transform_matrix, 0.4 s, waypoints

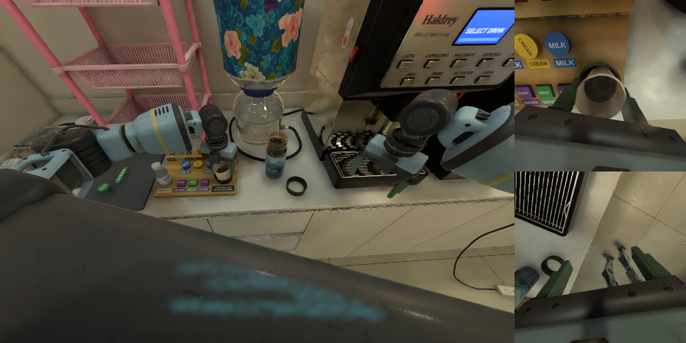R 450 -216 162, 0 0 -100, -56 -83 0, 100. L 464 251 63, 0 1 -100, 3 -100 -1, 63. Base. Head 15 49. Camera 83 20 541, 64 17 -75, 25 -97 0
right matrix: 0.828 -0.561 -0.001 0.450 -0.561 -0.828 0.001 -0.216 -0.001 -0.001 -1.000 0.162; gripper: 0.100
left matrix: 1.000 0.026 -0.003 0.464 0.026 -1.000 0.014 0.251 -0.003 -0.014 -1.000 0.063; gripper: 0.063
base: 0.000 0.000 0.000
head: 0.255 0.853

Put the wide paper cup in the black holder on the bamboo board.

right matrix: 0.827 -0.562 0.000 0.450 -0.562 -0.827 0.003 -0.216 -0.002 -0.002 -1.000 0.162
left matrix: 1.000 0.028 0.005 0.464 0.028 -1.000 0.013 0.251 0.005 -0.013 -1.000 0.059; gripper: 0.062
head: 0.257 0.852
